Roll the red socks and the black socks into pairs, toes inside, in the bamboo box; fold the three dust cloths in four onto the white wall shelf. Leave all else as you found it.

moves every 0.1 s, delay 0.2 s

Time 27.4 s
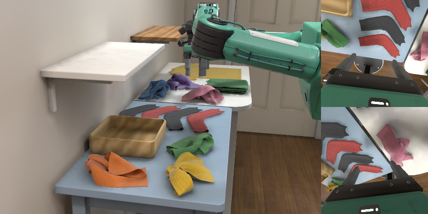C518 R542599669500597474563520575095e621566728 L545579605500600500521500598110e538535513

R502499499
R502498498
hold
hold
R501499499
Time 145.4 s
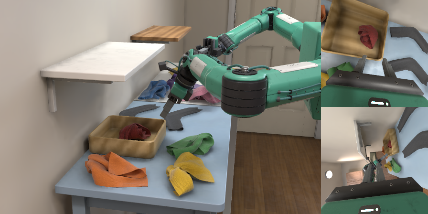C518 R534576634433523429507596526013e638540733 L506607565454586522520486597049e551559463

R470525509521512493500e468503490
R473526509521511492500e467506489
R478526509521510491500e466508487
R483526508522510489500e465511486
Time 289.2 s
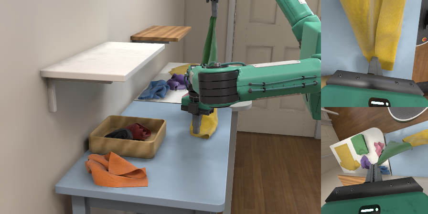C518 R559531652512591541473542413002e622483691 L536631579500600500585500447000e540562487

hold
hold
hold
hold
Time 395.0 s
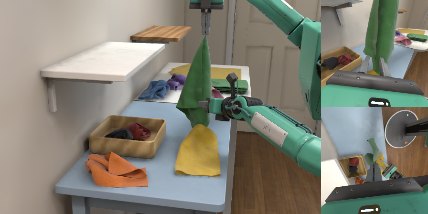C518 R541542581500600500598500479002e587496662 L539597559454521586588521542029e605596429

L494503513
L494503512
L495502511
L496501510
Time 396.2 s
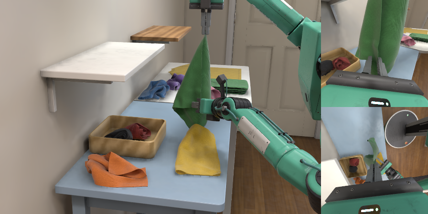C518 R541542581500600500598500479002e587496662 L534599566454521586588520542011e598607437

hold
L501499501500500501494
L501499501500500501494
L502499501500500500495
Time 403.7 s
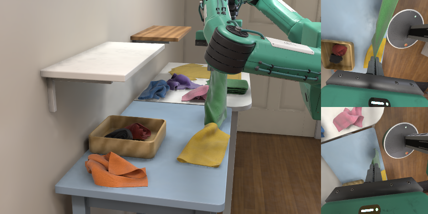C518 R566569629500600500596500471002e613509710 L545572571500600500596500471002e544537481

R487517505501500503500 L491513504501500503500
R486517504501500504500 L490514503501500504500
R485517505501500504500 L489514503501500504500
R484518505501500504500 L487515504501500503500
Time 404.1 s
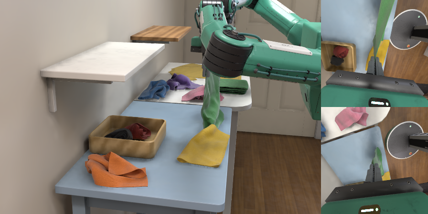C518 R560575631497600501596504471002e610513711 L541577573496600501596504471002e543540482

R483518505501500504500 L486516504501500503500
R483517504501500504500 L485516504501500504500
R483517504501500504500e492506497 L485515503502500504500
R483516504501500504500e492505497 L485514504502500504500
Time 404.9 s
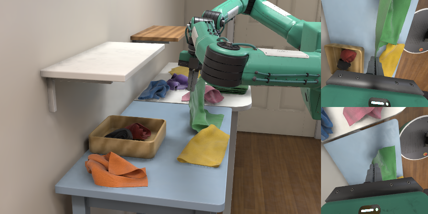C518 R544591636486599504595515471002e604520710 L527591577486599504595515472002e542548482

R486512504502500505500 L487511504502500505500
R486511504502500506500 L487511504502500506500
R487510504502500506500 L488510504502500506500
R487510504502500505500 L488509504502501505500
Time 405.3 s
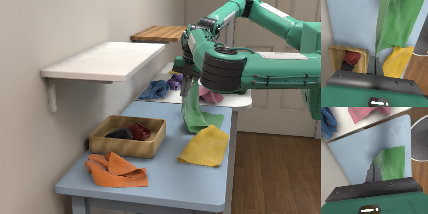C518 R538597638479598506593522472002e602522709 L521597578479597506593522472002e542551483

R488509503501501505500 L489509503502500505500e499512502
R493505502 L493505501
Re499499498
R501499500 L501498500500500501500
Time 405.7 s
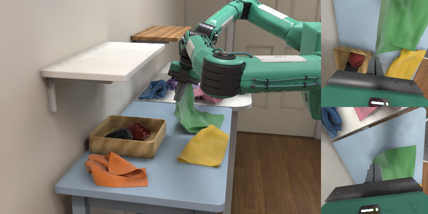C518 R534600639474596507592527471002e600524709 L517600579474596508592527472002e541554483

hold
hold
hold
R501499499
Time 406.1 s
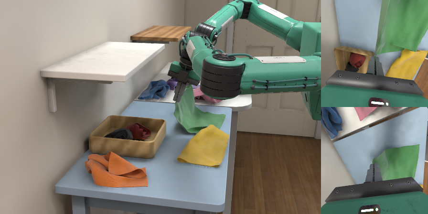C518 R534600639474596507592527471002e601523708 L517600579473596508592528472002e541554483

hold
R500499499
hold
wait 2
R508502498501497502500 L506501499501501502500
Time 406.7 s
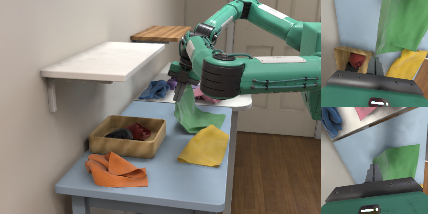C518 R533600639474596507592527471002e600523708 L517600579473596508592528472002e541554483

R514504497501494503500 L512503498501501504500
R517506496501493503500 L516504497501501504500
R516506496500493503500 L515504497501500504500
R516508496500493503500 L514505497501500504500
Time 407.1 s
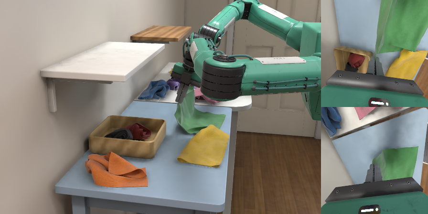C518 R538602638470595507593530478002e602524710 L521601579470595509590532472002e542555481

R516509496501493503500 L514505498502501504500
R517509496501492503500 L515505498502501504500
R517509496501492503500 L515505497501500504500
R517510496500493503500 L515505497501500504500
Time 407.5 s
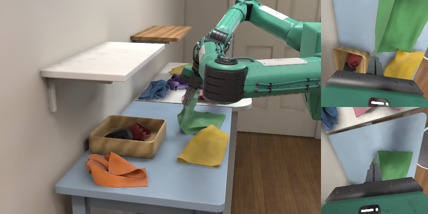C518 R544606636466594504593535488002e604526713 L527604578464593512588538472002e543557479

R517511496500493503500e503504504 L515506498501501504500
R517511496500493502500 L515506498501501504500
R517512496501494502500 L516507497501500504500
R519514496500494502500 L517508497501500503500
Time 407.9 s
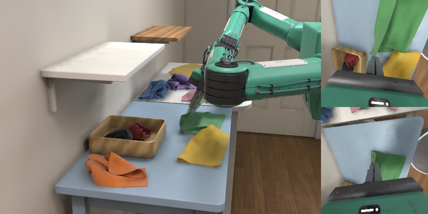C518 R551611634462592500592538498002e606528715 L533606577459590513586543472002e543558478

R519515495500494503500 L516508497501501503500
R519515496500493503500 L516508497502501503500
R518516496500493502500 L516508497502501504500
R516514496500494502500 L514507498501501504500
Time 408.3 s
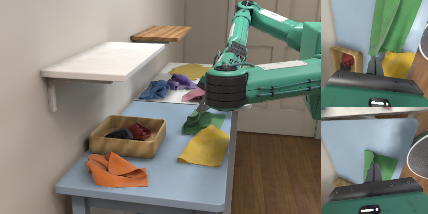C518 R559617633459591496591542507002e607533718 L540610576455588515583548472002e544561477

R515514496500494502500e500510502 L513507498501500503500
R514513497500495502500e500509502 L512506498501500502500e499503502
R512512497500496502500 L512506498501500502500
R511510497500497501500 L511504498
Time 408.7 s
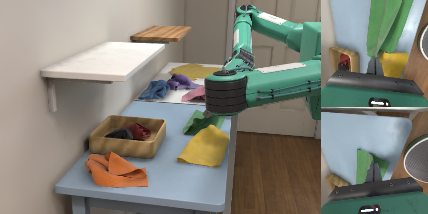C518 R565623631457590492589544514002e608538719 L545613575451586517581552473002e543564478

R510509497500497501500 L510505498500500502500
R509509497500497501500 L509505498500500502500
R508508498500497501500 L508504498
R505505498 L506502499501500501500
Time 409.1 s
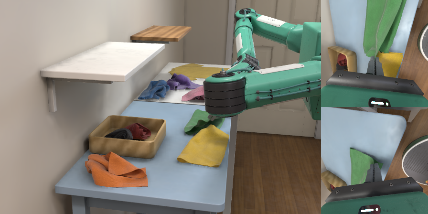C518 R570628630455589490587546519002e607542720 L549616574449584517579554473002e543566479

R503501499500499500500
hold
hold
hold
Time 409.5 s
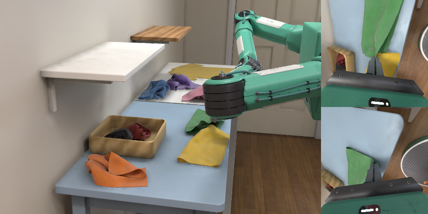C518 R570629630456589489587546520002e607543720 L550617574448584518579555473002e543566479

hold
L500499499
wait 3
L503501499499500498500
L506503499498500497500
L507503500499500496500
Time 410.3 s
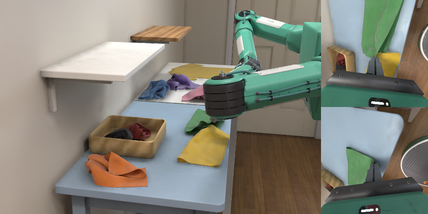C518 R570629630456589489587546520002e608543720 L550617574448584518579555473002e543566479

R500499500500500500512 L507503500499500496512
R499499499 L503501500499500497500
R499498499500500500509 L501499500
R500496499501500498500 L501497500
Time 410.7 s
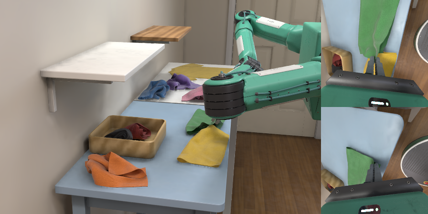C518 R570629630456589489587546520014e607543720 L552618574454587516583549472014e543567480

R503494500501500496500 L503494499500500500503
R507489500501498494500e502483497 L507488498499497496500
R510485501502497492500 L510483497498493492500
R509484501503496491500 L509483496497492490500
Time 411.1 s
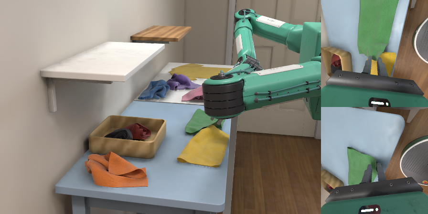C518 R571627630461591490589541521016e608539719 L553616574456588514584547473017e543565481

R507487501502496491503 L505487495497491490503
R503489501502493494500 L500490492499488491500
R500491501502490496504 L497492488500484493500
R497492501502488497500 L493494483500482494500
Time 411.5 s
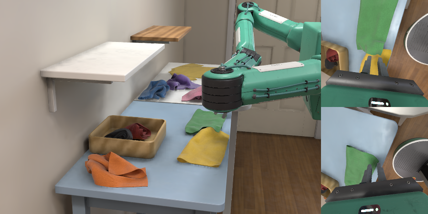C518 R574622631471595491592530527019e609531718 L555610573466594507592535482020e542562482

R496493501502488498500e503491499 L489494478501482495503
R495494502501488498500e504491499 L486495473501482495500
R494494501501488497503e502493499 L484496470501482495500
R493494502502488497500 L484496470501482494500
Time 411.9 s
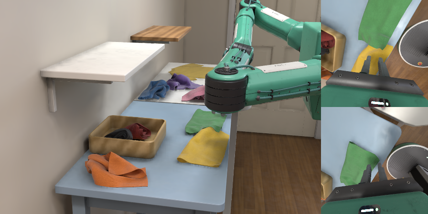C518 R572619632478597489586525545020e611528718 L551608563474597500596526510023e545562473

R493495501502488498500 L485497470500482494503e515496472
R493496501502488498500 L486498471500482494500
R493497501502489497503 L488498473501483495500
R493497501502489497500 L490499475502483496500
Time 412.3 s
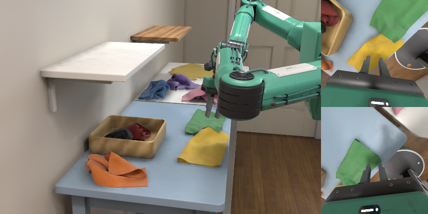C518 R569617632483598488579521558023e611526718 L545607552483598495593518532026e552561461

R494498501501488498500 L492501477503483497500
R495499501501489499500 L493503478503483497500
R495500502501490499500 L493504478503484497503
R495501501501490500500e495498496 L493506479504484497500
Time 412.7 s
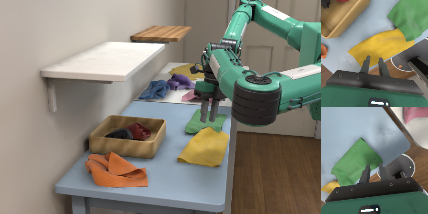C518 R566616633489599488568516571026e610527717 L541607542490599496583511555026e559562452

R495502501501490500503e494500496 L493508479504484497500
R495503500502490500500 L494509479504484497500
R496505501501490500500 L494510480504484497500
R496506501501490499500 L494511481504484497500
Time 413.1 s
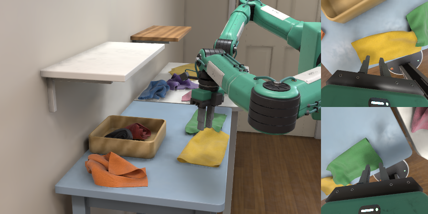C518 R563617633491599488557515581029e608527716 L537610532495600500568503574029e567563443

R496506501501490499500 L495512481503484497500
R496506501501490500500 L496514481503483497500
R496507501501490500500 L496515481504483497500
R496509501501491500500 L497516482504484498500
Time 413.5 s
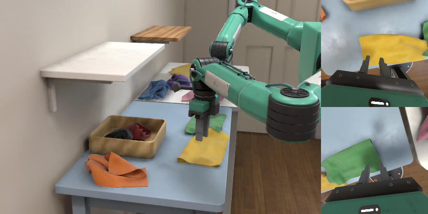C518 R561620634494599489542513590029e605529715 L534616523500600505545495589029e575565437

R496509500501491500500 L497516483503485498500
R498505501501494500500 L499510489502490498500
hold
hold
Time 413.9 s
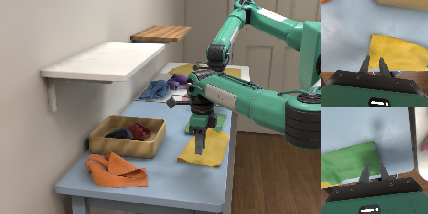C518 R559624634496599490531511594029e603531714 L533623516502599510526490596029e581566432

R501500500
R501500500
hold
L501499501
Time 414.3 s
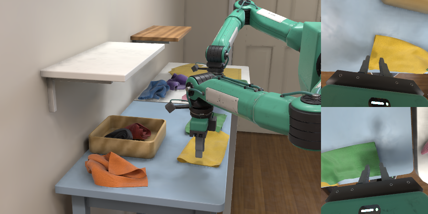C518 R559624634496599490531511594029e603531714 L533623516502599510525489596029e581566432

hold
L501499501
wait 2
R501506503 L499506501
R501513505e498505500 L498513501
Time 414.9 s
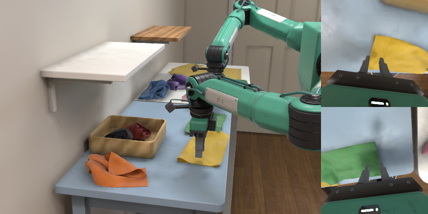C518 R559624634496599490531511594029e603531714 L533623516502599510525489596029e581566432

R500515506 L498515501
R500512504 L499512501
R501510502 L500509501
R501508501 L501507500
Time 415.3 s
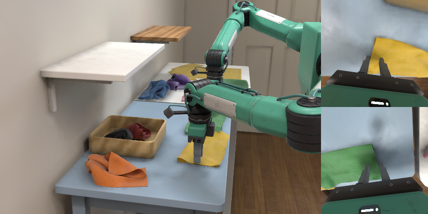C518 R559630636496599490531511594029e602533714 L532629517503599510525489596029e580568433

R501505500 L501505500
R501503500 L501504500
hold
R501503500
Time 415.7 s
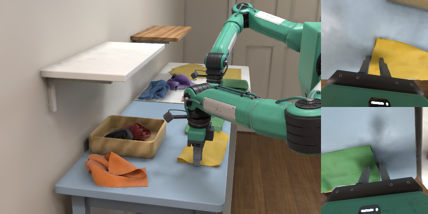C518 R559632636496599490531511594029e602535714 L532631517502599510525490596028e580568433

hold
hold
R501502500499500500496 L501503501500500500496
R500502499499500500491 L501503501501500500491
R500502498 L502502503
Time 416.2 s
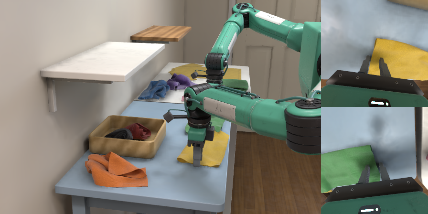C518 R559632636496599490531510594026e602535714 L532631516502600509525490596025e580568433

R500502498500500500495 L502502503501500500495
L502502504
R500502498499500500494 L502502503501500500494
L502502504
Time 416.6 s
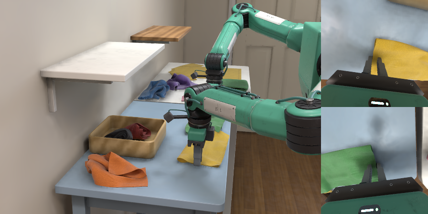C518 R559632636497600491531510594016e601535713 L532631517502600510525490596016e580569433

R500501498499500501497 L502502502500500500496
R500501498 L501502502
R500501498500500500495 L502502502500500499495
R501501498500500500495 L502502502500500499495e496498503
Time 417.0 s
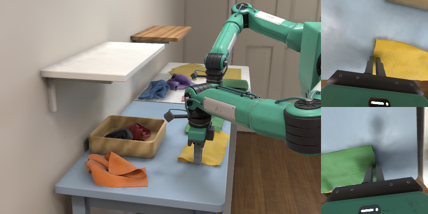C518 R558632635496599490531511594009e601535713 L532631518502599510526490596009e580569434

R501502498
R501502499 L502504501
hold
L502504501
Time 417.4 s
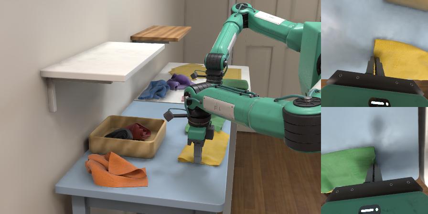C518 R558632634496599490531511594002e600535713 L532630518502599510526490596005e579568434

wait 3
R501497500 L502499501
R501493500 L502494501
R501489500 L502489500500500500490
R502487500 L502486499
R502490500 L502489500
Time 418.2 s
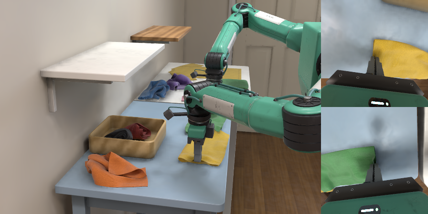C518 R558630634496599490531511594002e601534713 L532628518502599510526489596001e579567434

L501495501
hold
hold
hold
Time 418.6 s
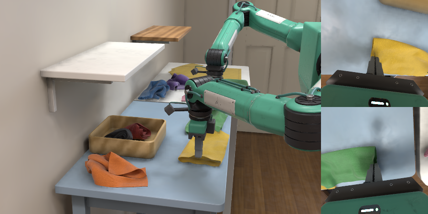C518 R558627634496599490531511594002e602533714 L532625518502599510526490596001e579567434

hold
R502504500501500499500 L501505499499500500500
R503507499502500499523e492500493 L501510499498500501523
R503505499503500499500e492497492 L500508500497500501500
R503501499504500499533 L501502501496500501540
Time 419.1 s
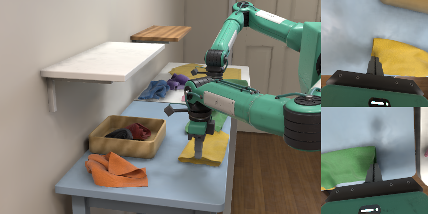C518 R559629634497600491532509594012e601533712 L532628518502600509526491596005e579567434

R502498499504500499500 L502497502496500501500
R499496497503500499507 L502495505496500501507
R497495497 L502495506498500501500
R496497497 L502497505
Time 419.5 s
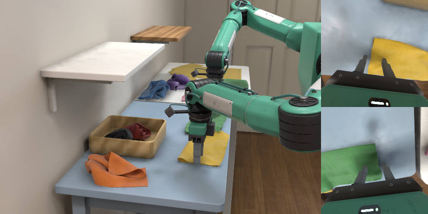C518 R559629633499600497532504595052e598531709 L532628519501600503526497597052e576568436

R498498498 L502498503
hold
hold
hold
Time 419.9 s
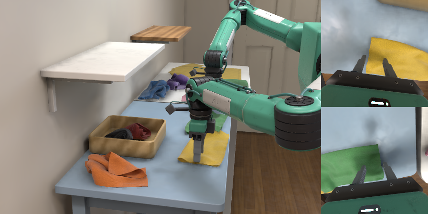C518 R558628632499600497532503595052e597530708 L532627520500600503526497597052e576568436

hold
R501504500500500500504 L502504502500500500504
R501509499 L502508504
R500510499 L502509503
R500509500 L501507501
R501506501 L501505500
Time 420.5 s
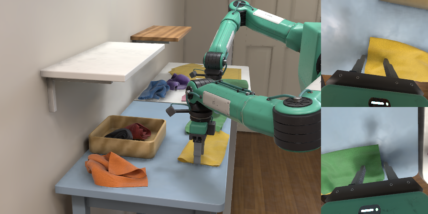C518 R557631632499600497532503595056e595532707 L533630521500600503526497597056e575569437

R502503500500500500493 L501503501500500500493
R501503499 L501502502
R500503497499500500489 L502502503500500500493
R499503494 L502502504
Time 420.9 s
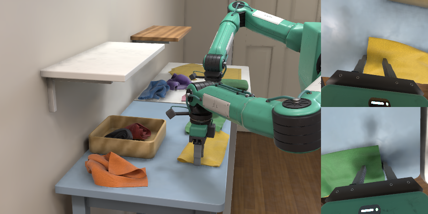C518 R557632632499600498532502595050e595533707 L533631521500600503526497597048e575569437

R499503493499499501493 L502502504500500500493
R499503493498499501500 L502502504
R500503495498500500493 L502502503500500500493
R499503494 L502502504
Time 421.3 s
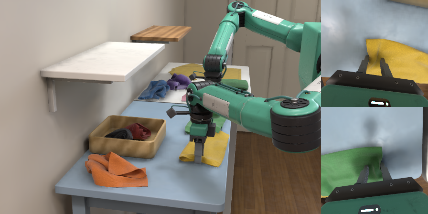C518 R557632630498600497531503595030e594533706 L533631523500600504526496597028e574570438

R499503494498500500492 L502502504501500499493
R499503494 L502502504
R500503496498500501493 L502502504501500500493
R500503495 L502502505501500500500
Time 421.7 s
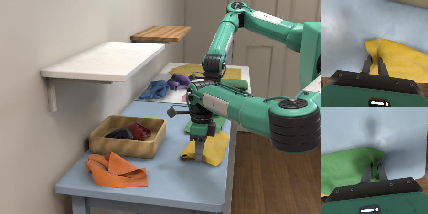C518 R556632629498600495532505595015e593534706 L534631525501600505526495597014e573570438

R500503495499500500494 L502503505501500500494
R499503495498500500500 L502503505501500499500
R499503496498500500494 L502503504e497499502
R500503497499500500494 L502503503
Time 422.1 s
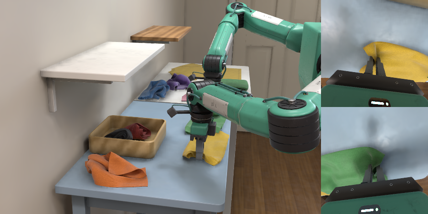C518 R556632627498600494532506595012e592534705 L534631526501600506525493596009e573571439

R501503498500500500495
R501503499500500500495
R501503499500500500495
hold
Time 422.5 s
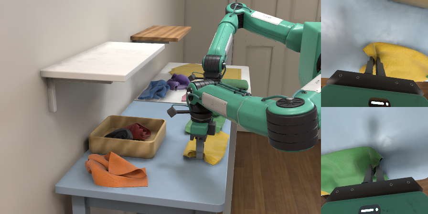C518 R556632626498600493532507595009e592534705 L534631527501600507525493596008e572570439

hold
R501503500
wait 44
R501497500 L502497501
R501490500 L502490501
R501483501e506488503 L501482500500500500495
R503479502 L501478498
R503485502 L501485499
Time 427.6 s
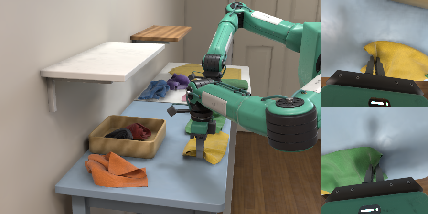C518 R555629626498600493532507595008e593532705 L534629527502600507525493596005e572569439

L501494500
hold
hold
hold
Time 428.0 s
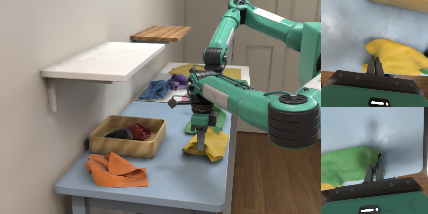C518 R556625627498600493532507595008e595530706 L534624527502600507525493596003e573568439

R501499500
hold
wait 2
R501500500498500501500 L502488505500501501500
R501499501497500501500 L503478509499502501500
